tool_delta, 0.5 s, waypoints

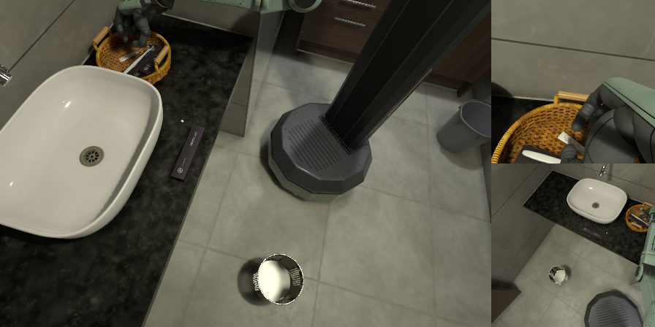R -324 640 730, -27 90 -35, -83 -4 56, 11, tips 22 35 133, 23 79 137, 8 52 89, -14 48 80. Camera 1485, 7 90 44, 100 -8 0

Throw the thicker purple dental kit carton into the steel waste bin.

R500500500500500500570t498453514i497546511m500500500r500500500
